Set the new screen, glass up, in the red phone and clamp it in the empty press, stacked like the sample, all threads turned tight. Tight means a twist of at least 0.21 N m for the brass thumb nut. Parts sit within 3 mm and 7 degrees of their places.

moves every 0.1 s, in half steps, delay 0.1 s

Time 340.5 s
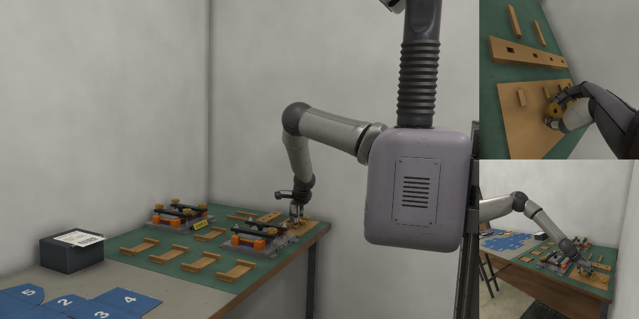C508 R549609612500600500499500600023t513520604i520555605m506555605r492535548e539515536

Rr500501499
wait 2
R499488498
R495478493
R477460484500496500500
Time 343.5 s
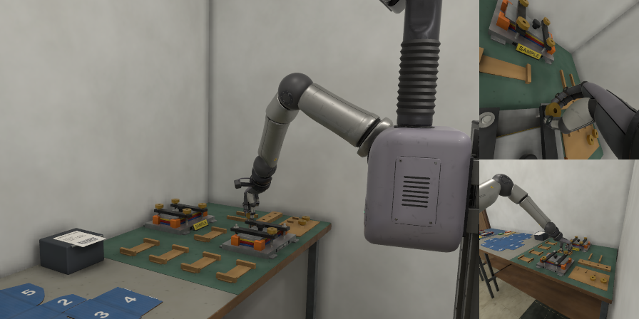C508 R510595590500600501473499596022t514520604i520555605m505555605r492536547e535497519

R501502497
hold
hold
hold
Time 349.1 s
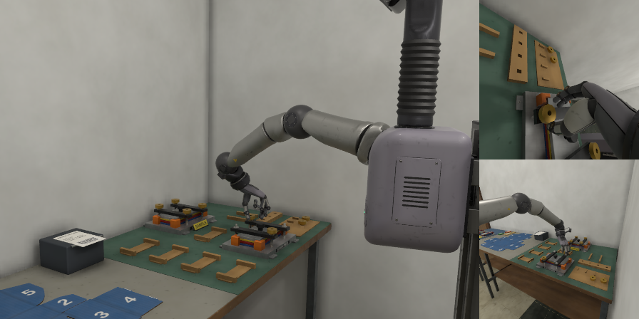C508 R513596590500600501596500527037t504511604i519561605m505561605r492536547e540519538

R506498528t508497501
R515498520t507501501
R523498512t506504500
Rt504506500
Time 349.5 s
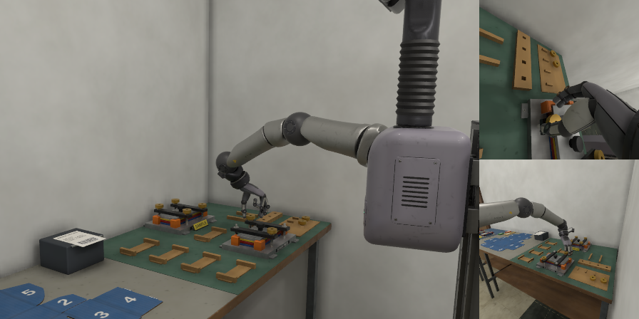C508 R514596594500600501596500527041t512507605i519561605m505561605r492536547e541522539

Rt502508500
R508498499t500509500
Rt499510499
Rt498510499
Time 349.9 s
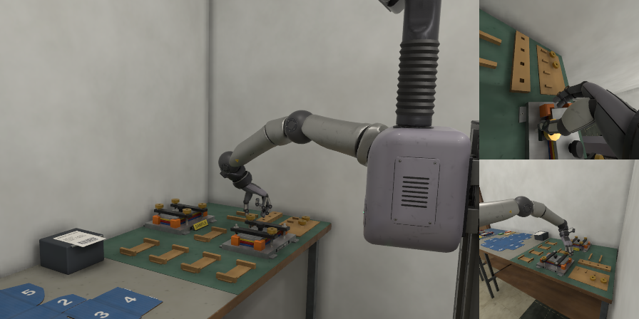C508 R515596595500600501596500527038t516510605i519561605m505561605r492536547e542520540

Rt498509499
Rt497508499
Rt496506499
Rt495505499
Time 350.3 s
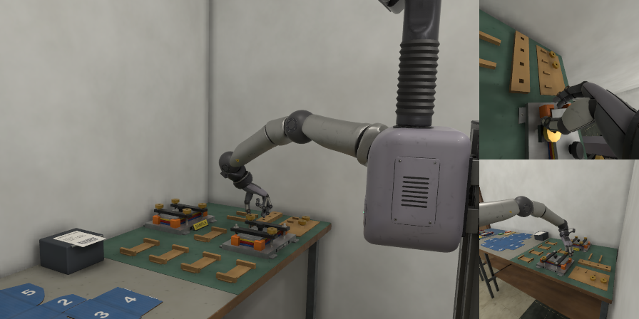C508 R516596595500600501596500527031t516517604i519561605m505561605r492536547e542520540

hold
Rt495503500
R502496495500500500500t495502500
Rt495501500
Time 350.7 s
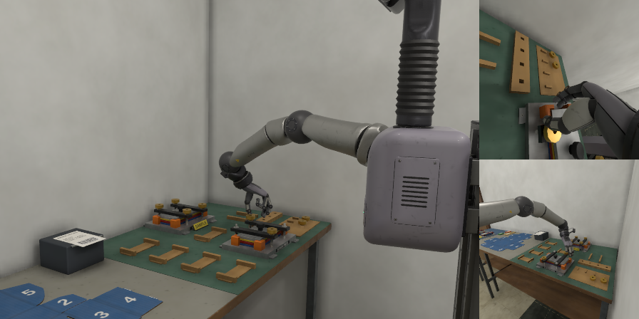C508 R516596595500600501596500526030t515519604i519561605m505561605r492536547e542520540

Rt494500499
R502494495t494494500i500506500m500507500r500499503
R502484495t493493500r500498505
R511474500500498500500t493492500m500505500r500498505
R529466511500494500500t493493499r500499505
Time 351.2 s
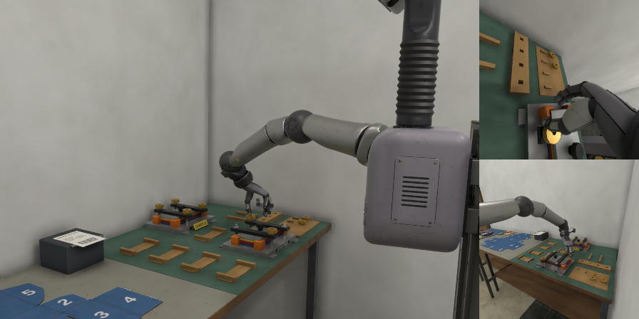C508 R516595596500600501596500526040t514514605i519566605m505567605r492534551e543519540

R556470528500490500500t493495499
R588486551500484500500t494497499r500500503e553456525
R612506571500478500500t502501500e560468532
R626522582500476500500t505503501e566482536
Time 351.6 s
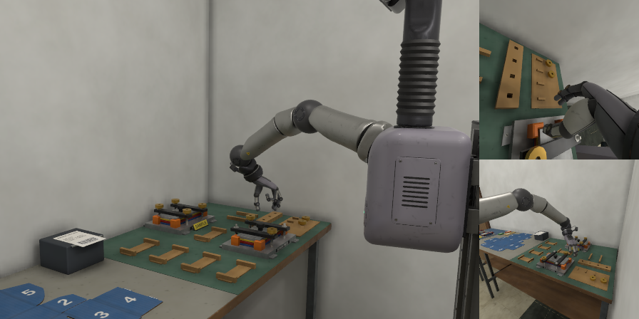C508 R529592603500600501594500534045t508509604i519567605m505567605r492534555e550512544

R628532581500476500500
R624538576500478500500
R611540567500480500500t501501500
R586534551502484499500
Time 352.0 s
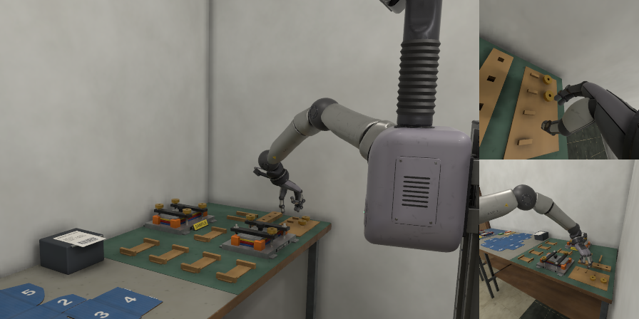C508 R547597615500600500589500545042t512512605i519567605m505567605r492534556e559512549

R557524534502490499500
R530512517502494499500
hold
hold
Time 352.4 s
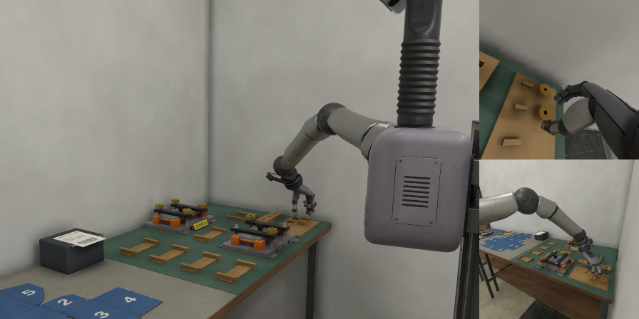C508 R557602621500600501586500551042t512512605i519567605m505567605r492534556e566515552

R501498497
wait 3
R499506498
R499518498
R501532497
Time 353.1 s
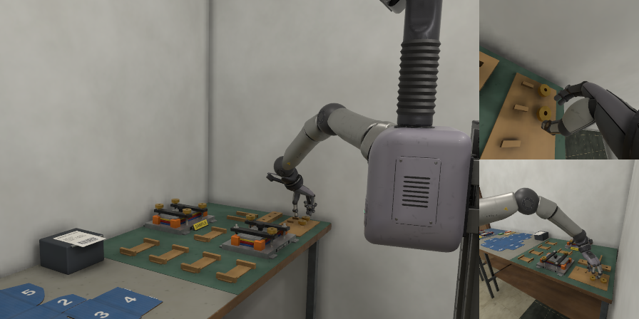C508 R557602621500600501586500551042t512512605i519567605m505567605r492534556e565515552

R501538497498500501500
R501532497
R501522497
R501512497
